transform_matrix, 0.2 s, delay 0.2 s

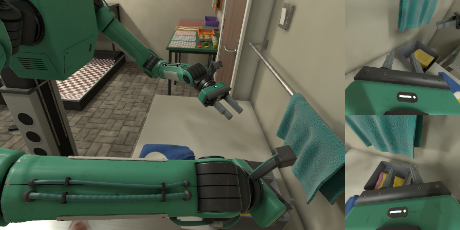R 755 -444 212, 72 45 -53, 51 -86 -5, 44. L 711 -133 204, 67 -66 -34, -71 -70 -5, 44. Base. Camera 561 -734 571, -8 83 -55, 99 11 3
right matrix: 0.478 0.505 0.718 0.755 0.232 -0.862 0.452 -0.444 0.847 -0.049 -0.529 0.212; gripper: 0.044
left matrix: 0.206 -0.712 0.671 0.711 -0.272 -0.701 -0.660 -0.133 0.940 -0.046 -0.338 0.204; gripper: 0.044
base: 0.000 0.000 0.000

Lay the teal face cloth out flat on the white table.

right matrix: 0.363 0.557 0.747 0.762 0.219 -0.830 0.513 -0.462 0.906 -0.023 -0.423 0.221
left matrix: 0.149 -0.663 0.734 0.747 -0.160 -0.748 -0.644 -0.171 0.976 -0.022 -0.218 0.216
